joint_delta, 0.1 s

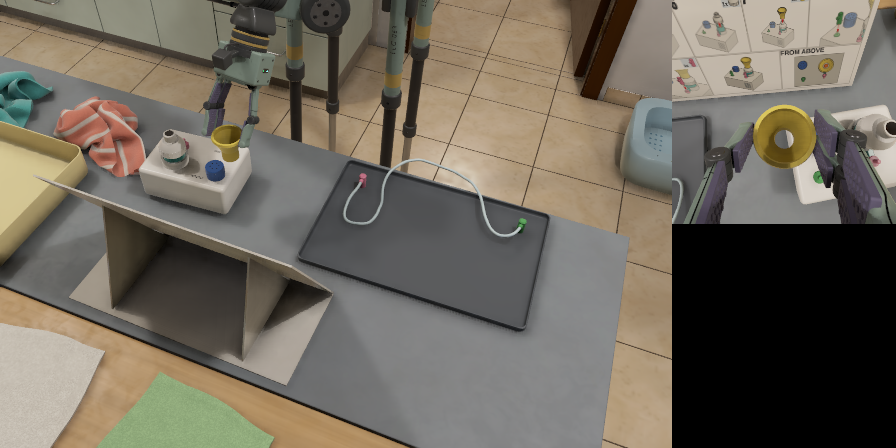R joints 59 105 -62 125 -93 93 73, 696 38 191, 55 -3 -84, -7 -100 -1, 55. Torso joints 571. Camera 1402 550 938, -60 -26 -76, -41 91 2

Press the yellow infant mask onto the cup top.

R561490529486509517456490
